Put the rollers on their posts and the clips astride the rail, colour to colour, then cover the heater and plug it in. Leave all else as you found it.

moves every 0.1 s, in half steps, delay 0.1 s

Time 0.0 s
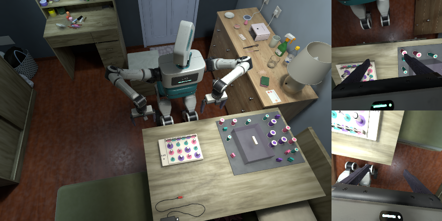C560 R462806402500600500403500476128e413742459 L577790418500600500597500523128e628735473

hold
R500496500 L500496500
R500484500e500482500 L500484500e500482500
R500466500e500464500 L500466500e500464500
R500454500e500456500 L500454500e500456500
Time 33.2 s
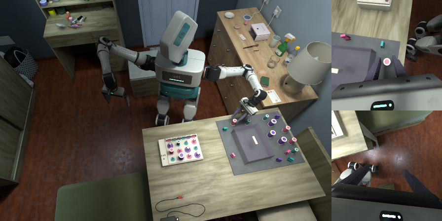C560 R419782426500600500402500522128e399718498 L626820415461590479453500588042e652783501

hold
L500500500
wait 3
L503514499
L504528500500502500500
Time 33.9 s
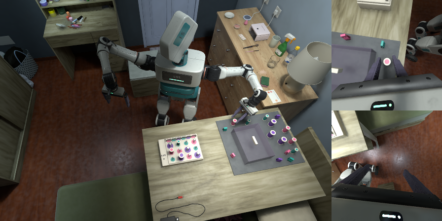C560 R419782426500600500402500522128e399718498 L626821415462590479453500588042e652783501

L502534501
L500530500500500500481
L502520501
L502510501
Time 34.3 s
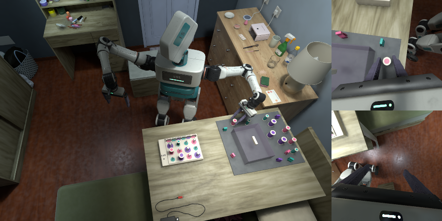C560 R419782426500600500402500522128e399718498 L627827415461590480454500589042e651784502

L500504500
hold
hold
hold
hold
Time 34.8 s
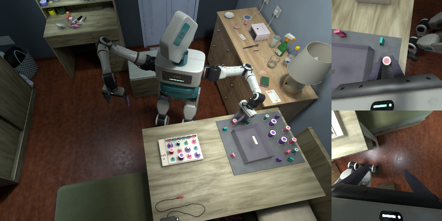C560 R419782426500600500402500522128e399718498 L627828415462590480454500589030e651784502

L498480499502500501490e502506492
L496456498
L487432489
L475418479
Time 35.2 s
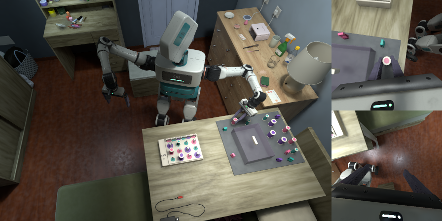C560 R419782426500600500402500522128e399718498 L626822415461590480454500589030e652784501

L455422465e524476441
L437434451e525472426
L428450443e523464425
L421464439497500501500e516460417
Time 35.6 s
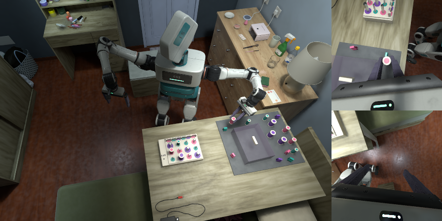C560 R419783426500600500402500522128e399718498 L615806406462590481454500589029e657777488

L415476436
L415482436
L416490435
L414496434
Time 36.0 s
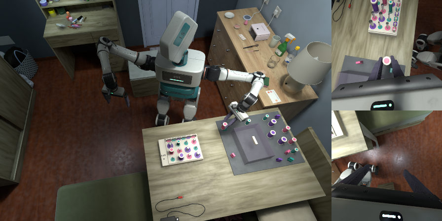C560 R419782426500600500402500522128e399719498 L596800392462590480454500589029e659767468

L415498432
L415500432
L415500432e462452410
L415502432
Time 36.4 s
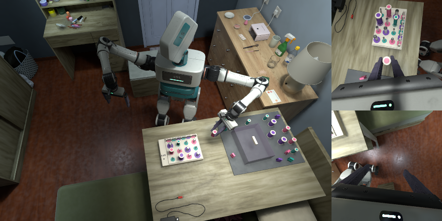C560 R419782426500600500402500522128e399718498 L577800378461590481454499589029e655756447

L417502433
L416504435
L415504432
L417506433
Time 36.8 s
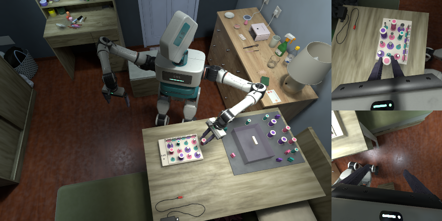C560 R419782426500600500402500522128e399718498 L557801363461590481454499589029e642747427

L421510435
L431516442e432490447
L453522459
L476522477
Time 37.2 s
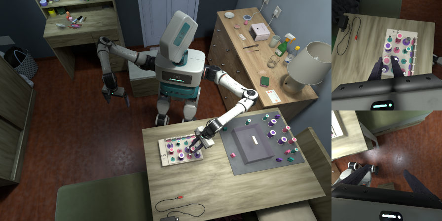C560 R419782426500600500402500522128e399718498 L540803351461590481454499589029e626744413

L493516488
hold
hold
hold
hold
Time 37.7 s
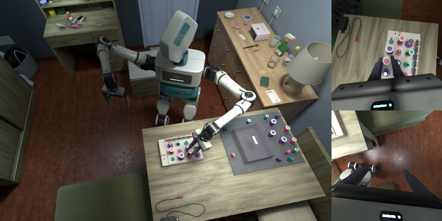C560 R419782426500600500402500522128e399718498 L538806349461590480454500589029e623745410

hold
L500512500
L500528500501500498500
L500542500
L500548500
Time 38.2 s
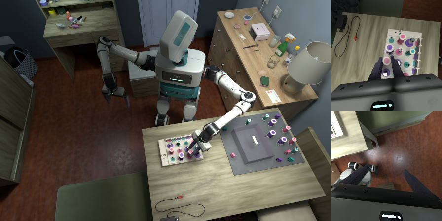C560 R419782426500600500402500522128e399718498 L538810349462590480454500589029e622746410

L502544501
L500532500500500500510
L500518500500500500508
L500506500
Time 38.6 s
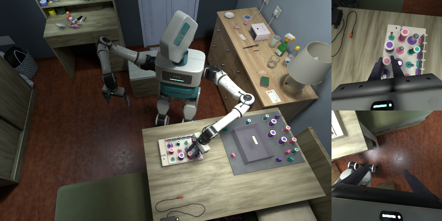C560 R419782426500600500402500522128e399718498 L538819349462590480454500589029e622750409

hold
L500500500
hold
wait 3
L500480500
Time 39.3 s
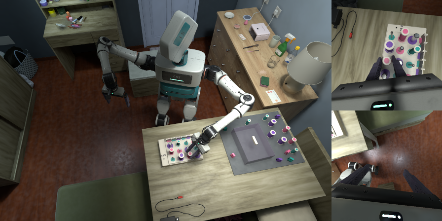C560 R419782426500600500402500522128e399718498 L538819349462590480454500589037e622750409

L504460500
L524448505500496500500
L548450515503492499513
L576460522503490499500e552484543
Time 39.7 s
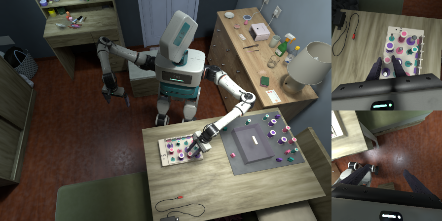C560 R419783426500600500402500522128e399718498 L541812349462590479453500588037e624748411

L594474526502490496500
L601486529502490496500
L602494528504488497500
L604500528504488495500
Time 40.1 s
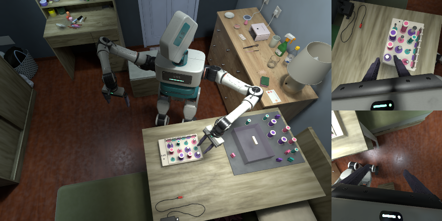C560 R419782426500600500402500522128e399718498 L560805354465591477446500584050e638747422

L604502528503488495500
L602502528502486496500
L604500528504486497500
L604500528504486495500
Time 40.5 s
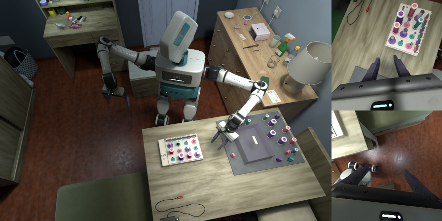C560 R419782426500600500402500522128e399718498 L583805361470592475438500578050e649752436

L602502528504486495500
L601502529504486495500
L604500528504486495500
L604500528504486495500
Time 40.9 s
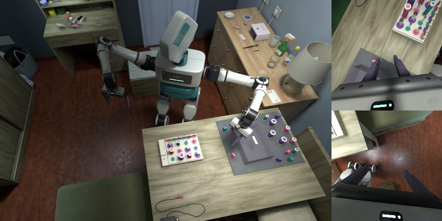C560 R419783426500600500402500522128e399718498 L607805367474593475430500571050e656758450

L603502530504486497500
L604502528504484497500
L604502528504484495500e504522533
L602500528504486495500e502522528
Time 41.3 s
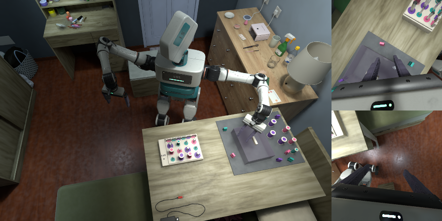C560 R419782426500600500402500522128e399718498 L630805373479594475422499563050e659763461

L602500528504486497500e502518523
L601504529504486497500
L603506530504486495500
L602506528504488495500
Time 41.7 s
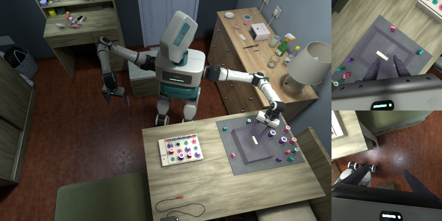C560 R419783426500600500402500522128e399719498 L653806380483595475416499554050e659767467

L602512528504488497500
L601520529504488497500
L598526528502488496500e499504502
L587538522502488496500e499504497
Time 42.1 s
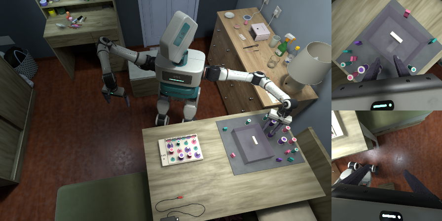C560 R419782426500600500402500522128e399719498 L676809386487596477411499545050e659767469

L571548519504490497500e499500497
L543546512504494497500e498504499
L518536504e499502506
L505520498499498497500e500504504
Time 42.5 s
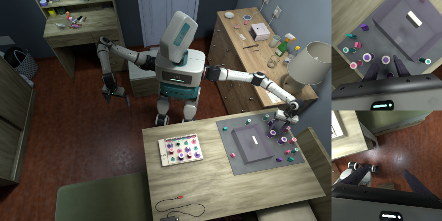C560 R419783426500600500402500522128e399718498 L691818391489597478408499539050e659767468

L501508498e499506502
Le500502500
hold
hold
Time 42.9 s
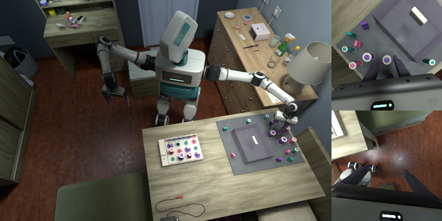C560 R419782426500600500402500522128e399718498 L692821390491597478408500538050e659768468

hold
L501514503
L503528504
L501532503
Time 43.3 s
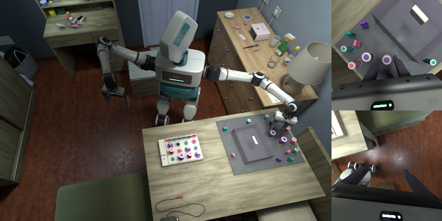C560 R419783426500600500402500522128e399718498 L692823391491597478408500538050e659768469

L500530500500500500479
L500522500
L500510500
hold
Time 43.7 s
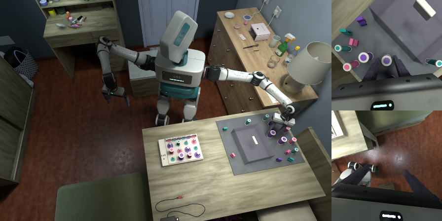C560 R419782426500600500402500522128e399718498 L692829391491597478408500538050e659769470

L500500500
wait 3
L500500500500500500490
hold
hold
L500480500
L498456499
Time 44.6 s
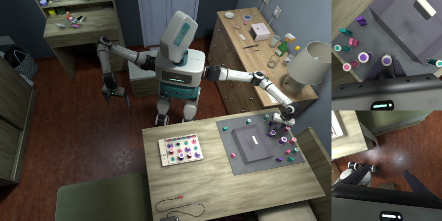C560 R419782426500600500402500522128e399718498 L692829391491597478408500538036e659769470

L486432497
L470416497
L448418492
L429428490
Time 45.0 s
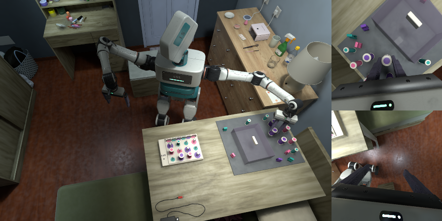C560 R419782426500600500402500522128e399718498 L689815390491597477408500538036e659767469

L414444489e499506497
L406460488
L401472488
L397480488
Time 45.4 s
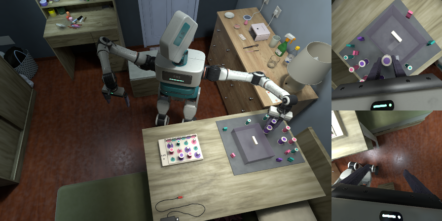C560 R419782426500600500402500522128e399718498 L671801388492597477408501538036e659768469

L395488487
L394494484
L394496484
L393498486
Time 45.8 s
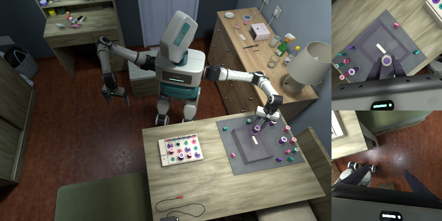C560 R419782426500600500402500522128e399718498 L648798385492597478408501538036e659766468

L393500486
L394502484
L396500485
L395500487
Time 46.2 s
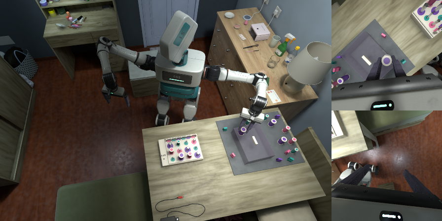C560 R419782426500600500402500522128e399718498 L624798382491597478408501538036e659762461

L395500487
L395500487
L396500485e472464435
L396500485e467456435
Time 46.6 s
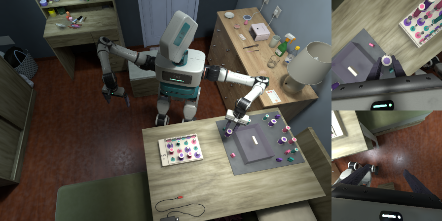C560 R419782426500600500402500522128e399718498 L601798379491597478408500538036e655756447

L398498486
L397500488
L396500485
L396498485
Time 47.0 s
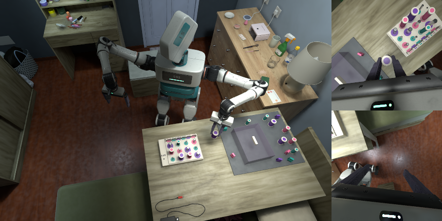C560 R419782426500600500402500522128e399718498 L578798377491597478408500538036e645747432

L396498485
L395500487e425470439
L395500487e420470445
L396500485e415476450
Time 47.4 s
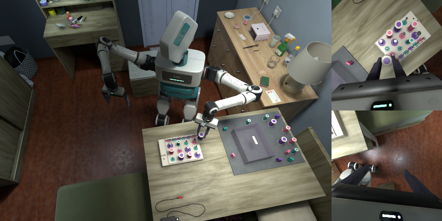C560 R419782426500600500402500522128e399718498 L554798373491597478408500538036e629740417

L398500486e411482454
L398500486e407484462
L396504485
L398508486
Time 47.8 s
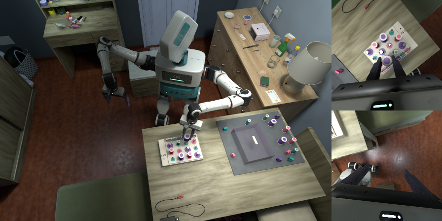C560 R419783426500600500402500522128e399718498 L531798371491597479408500538036e609735406

L406516488497500501500
L418526489
L448530492
L476530495
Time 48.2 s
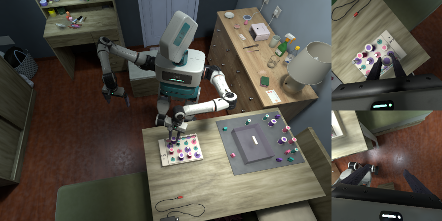C560 R419782426500600500402500522128e399718498 L510802368491597478408500538036e589736401

L495518497
hold
L500500500
hold
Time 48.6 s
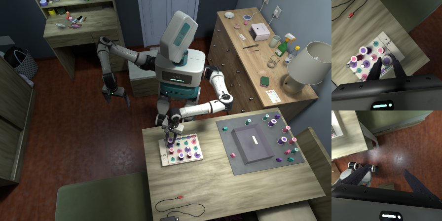C560 R419782426500600500402500522128e399718498 L507806368490597477408500538036e586738400

hold
hold
L500514500
L499528502501500498500
L499542502
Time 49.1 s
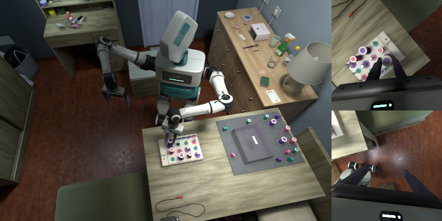C560 R419782426500600500402500522128e399718498 L506809368491597478408500538036e586739400

L500548500
L500544500
L500532500500500500510
L500518500500500500508
